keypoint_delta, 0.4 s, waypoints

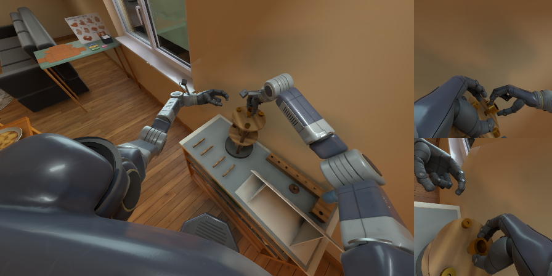R 220 483 507, 4 100 0, -6 1 100, 31, tips 16 22 124, 24 67 125, 7 68 125, -10 43 56, -22 42 51. L 81 461 549, 82 0 -58, -58 0 -82, 44, tips 14 -17 124, 24 -76 125, 6 -76 126, -10 -41 66, -21 -39 59. Base. Head 23 55. Camera 840, 0 82 57, 100 0 0

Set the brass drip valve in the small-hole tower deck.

R500509500499501514501501484t500515497i499495499m500491497r500499500l501500500 L500500500503500503498500496t500500500i500500500m500500500r500500500l500500500 B500500500
